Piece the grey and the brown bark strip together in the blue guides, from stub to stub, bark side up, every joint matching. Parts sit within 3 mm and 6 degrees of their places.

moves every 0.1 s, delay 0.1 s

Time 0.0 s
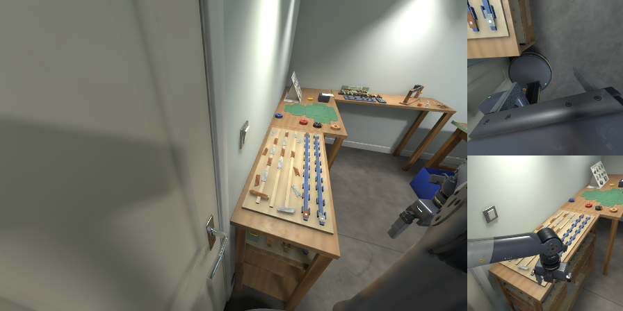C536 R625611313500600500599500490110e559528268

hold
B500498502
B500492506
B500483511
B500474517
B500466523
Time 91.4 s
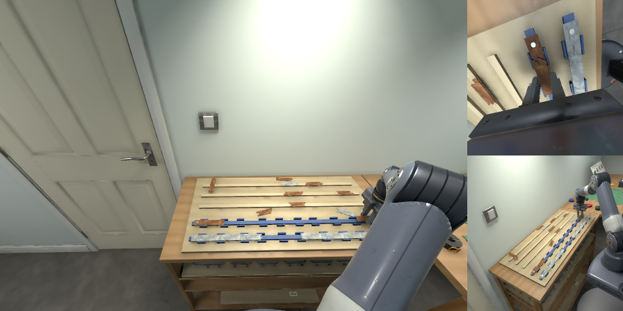C536 R639654356500600500501500400022e588554304

hold
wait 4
R498500500
R497501500
R497502500
R498503500
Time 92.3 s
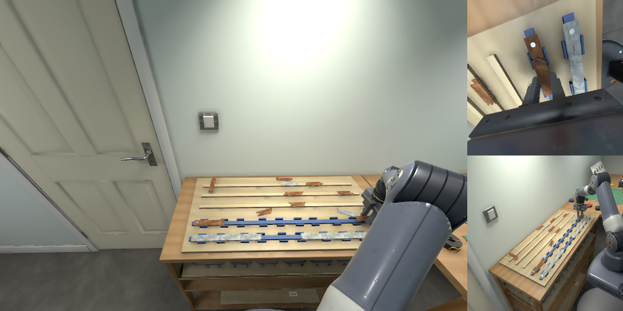C536 R639655357501600500501500400022e588554304

R499504500
R499504500
R499503499
R500502499
R502501499
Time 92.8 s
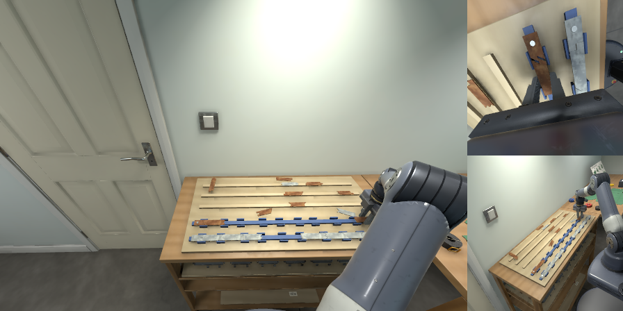C536 R638657357500600500501500400022e588555305

R502501500
R501501499
R500501499
hold
hold
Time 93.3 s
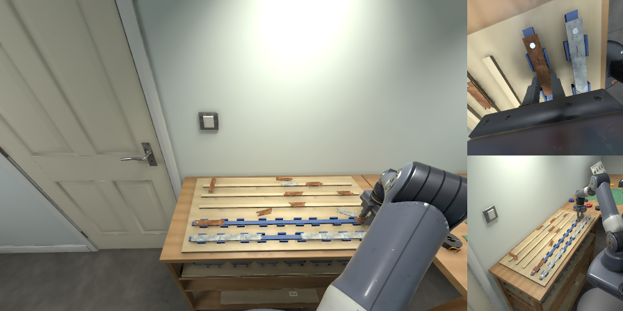C536 R639658357500600500501500400022e589556305

R500500499500500500510
R500500499500500500508
hold
R499500500
hold
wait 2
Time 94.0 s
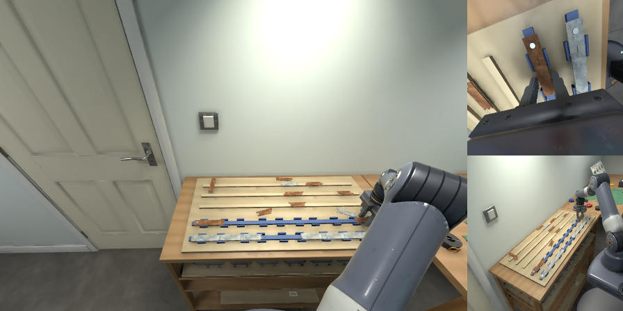C536 R639658357500600500501500400030e589556305

R500495499
R500490499
R500486502
R499485506
R499487515
R499491526
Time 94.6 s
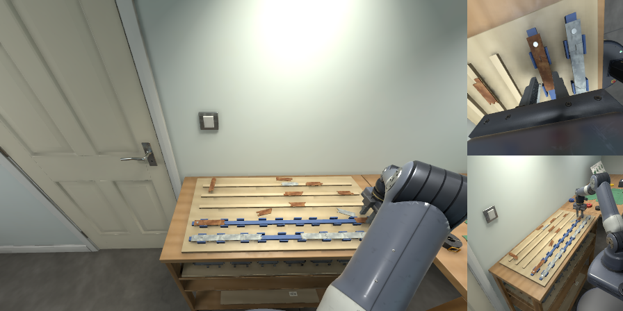C536 R639653358501600500501500400030e588555305

R499496539
R498499548
R498500550
R498500548
R499500540
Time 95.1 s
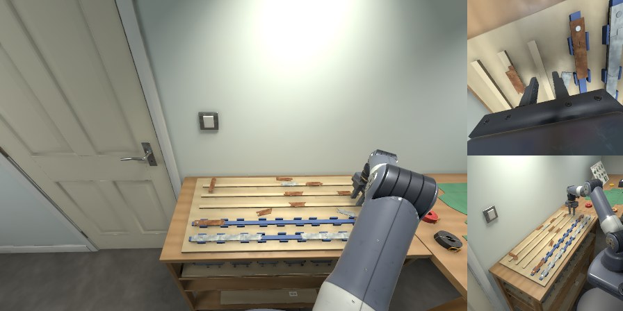C536 R639651379500600499501499400030e589567316

R499500530
R500499517
R500499509
R499499503500499500500
hold
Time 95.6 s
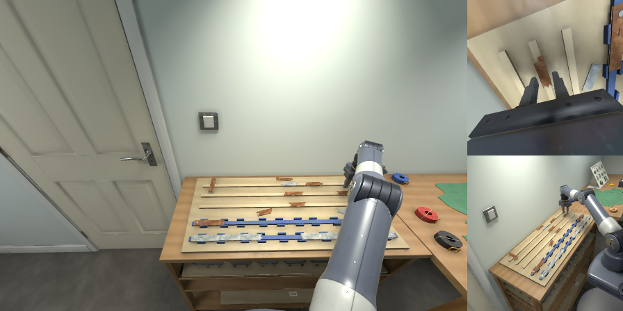C536 R638651394501600499501499400030e590582325

hold
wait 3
R501499499
hold
R500499499
hold
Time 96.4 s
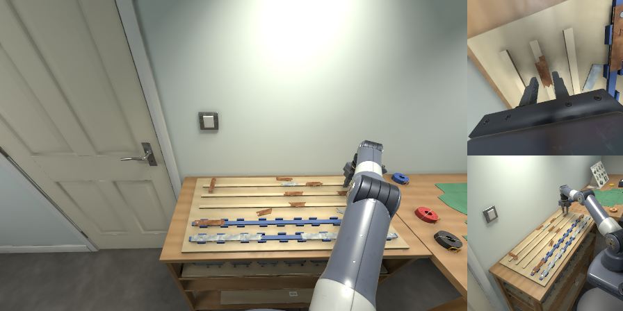C536 R639651394500600499502499400030e591583326

hold
R500503500
R500507500
R500510500
R500510499
R500509499
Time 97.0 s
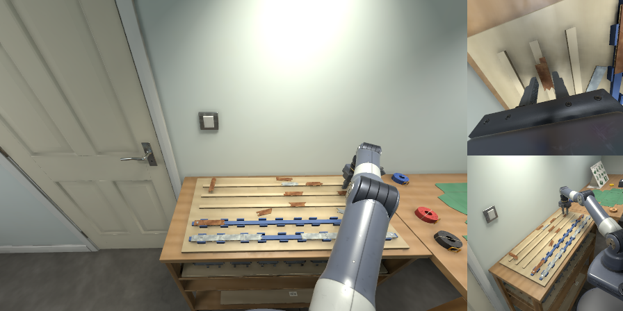C536 R639655394500600499502499400030e591584326

R499507499
R499504499
hold
R500500499
R500500499501500500485
hold
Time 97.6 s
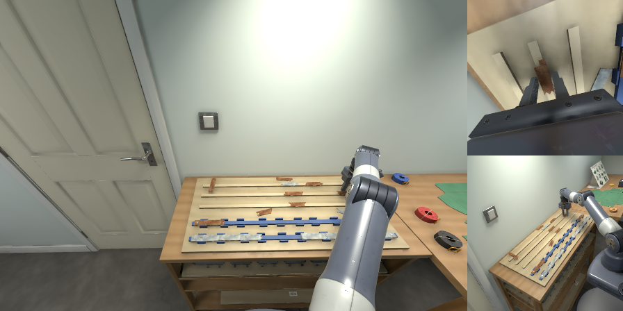C536 R639657394500600499502499400030e591585326

hold
hold
hold
hold
R499495500500500500504
R499490500
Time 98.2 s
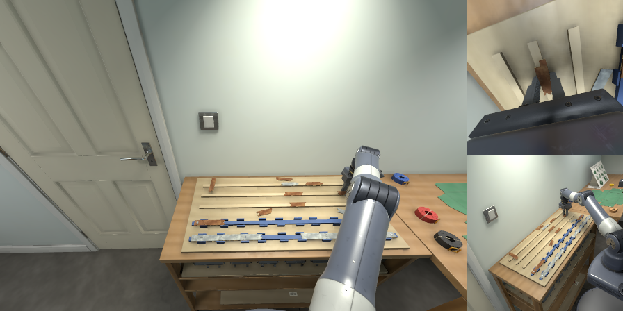C536 R639658394500600500502500400022e591585326

R497487499
R493486497
R482488494
R470492490
R456495486
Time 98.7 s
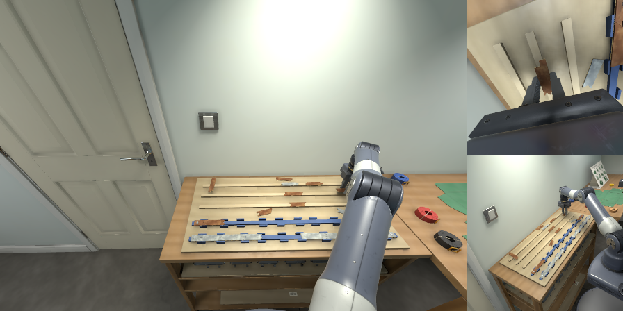C536 R633652393500600500502500400022e588578325

R445498484
R439499482
R436499481
R435499480
R435499480
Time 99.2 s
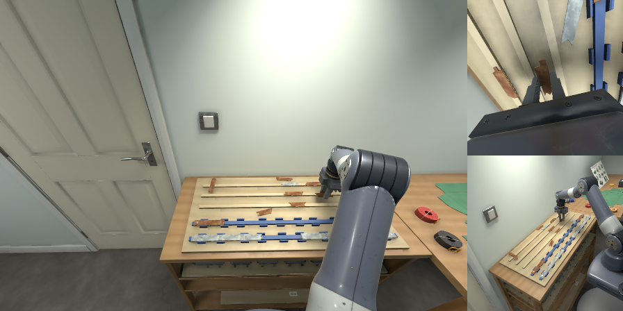C536 R603651384501600500502500400022e572556317

R436499480499501501500
R436499480
R437500481
R437500481500500500500
R437499481
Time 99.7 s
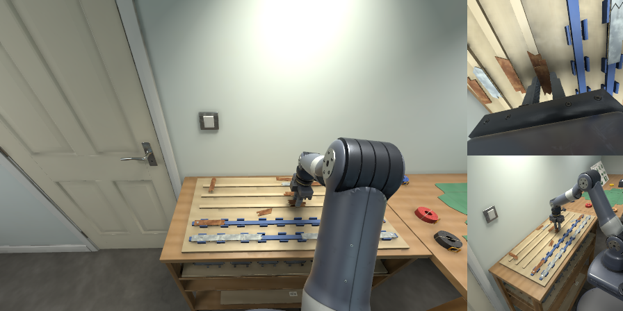C536 R568651374501600500501500400022e555544309

R436499480
R437499481
R436500481
R437500481
R438501481
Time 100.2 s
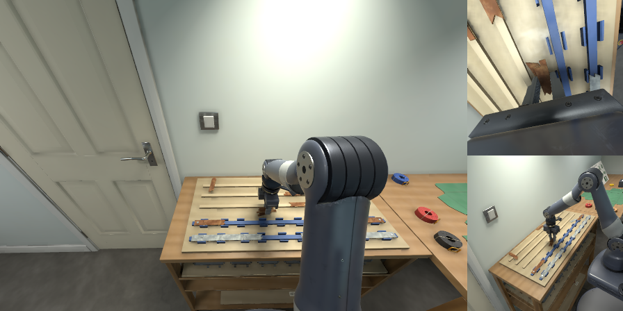C536 R534652364501600500501500400022e540538302

R439502482
R446504484
R456505487
R468505490
R480504494
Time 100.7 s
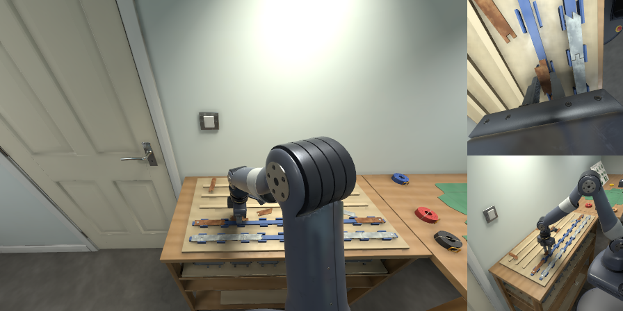C536 R505653355501600500501500400022e527537298

R491503497
R497502498
hold
hold
R501499500
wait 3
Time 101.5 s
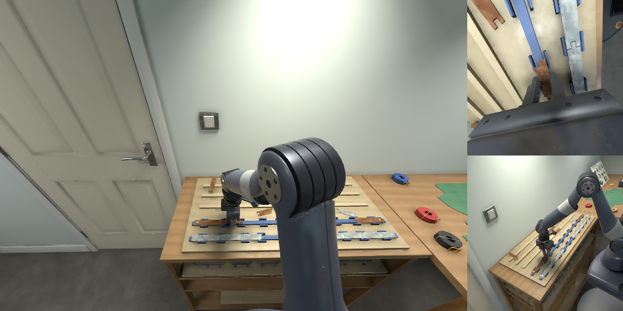C536 R501655354501600500501500400022e525538299

R502500500
hold
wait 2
R501502499
R500505499
R500505499500500501500
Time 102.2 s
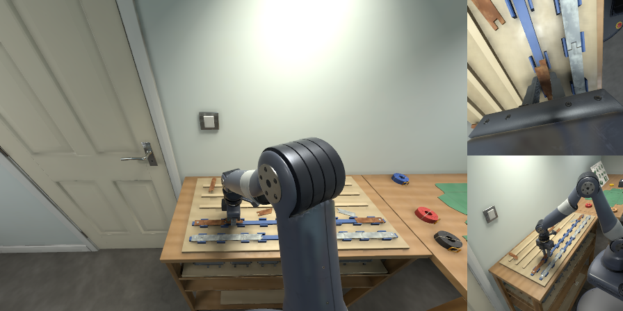C536 R502655354501600500501500400022e525538299

R501503500
R501502500
R500503499
R499502499
R499500499
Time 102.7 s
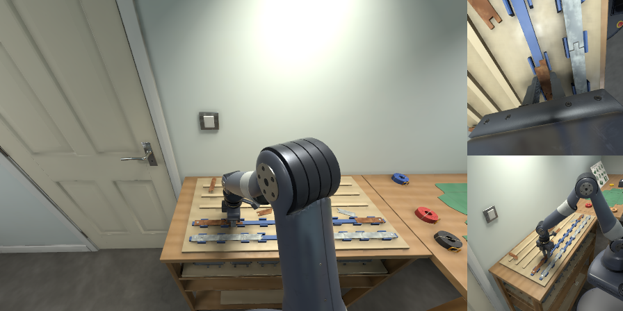C536 R501658354500600500501500400022e524539300

R499500499
R500501499500500500510
R501501499500500500508
R501501500
R501500500
